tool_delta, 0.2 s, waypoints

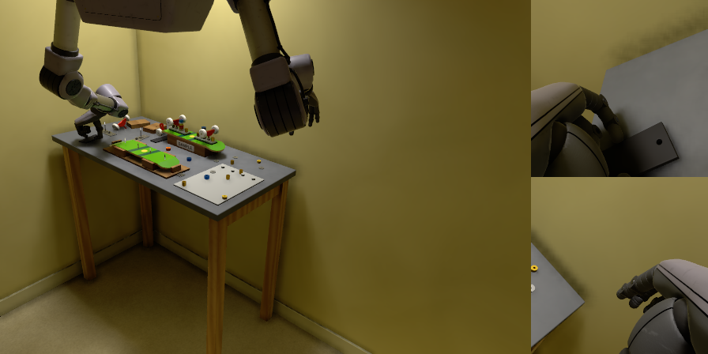R 130 342 1122, 0 100 0, 34 0 94, 96, tips 15 -12 123, 26 105 124, 5 106 125, -16 106 122, -40 102 103. L -680 557 1415, 0 100 0, 100 0 -10, 18, tips 15 -23 108, 23 -68 109, 5 -44 64, -12 -43 57, -28 -40 52. Base. Camera 1348, 4 43 90, 100 -8 0

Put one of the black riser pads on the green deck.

R500500500 L497510468500500512485t501496499i500505498m500500500r500500500l500501501 B500500500
